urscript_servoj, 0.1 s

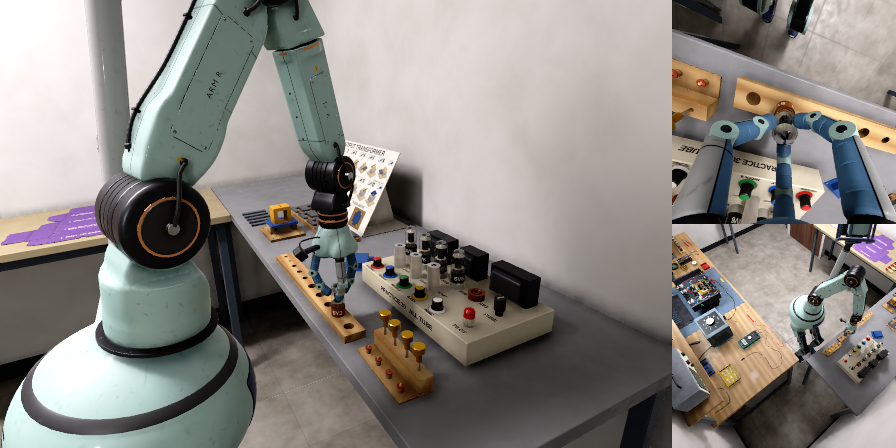R joints -19 19 137 -9 16 -52, 292 108 77, 0 0 -100, 18 98 0, 23, tips 0 -18 146, 17 10 146, -18 10 146. Torso joints 284. Base. Camera -5 -586 493, 38 86 -33, 91 -42 -5
servoj([-0.3338, 0.3391, 2.3982, -0.1545, 0.2868, -0.9097])
rq_move(213)
set_thumb([0.000, -0.018, 0.146])
set_index([0.017, 0.010, 0.146])
set_middle([-0.018, 0.010, 0.146])
set_torso([0.284])
set_base([0.000, 0.000, 0.0000])

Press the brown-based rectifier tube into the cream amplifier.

servoj([-0.3346, 0.3205, 2.3992, -0.1464, 0.3037, -0.9173])
rq_move(240)
set_thumb([0.000, -0.003, 0.139])
set_index([-0.002, -0.001, 0.135])
set_middle([0.002, -0.001, 0.135])
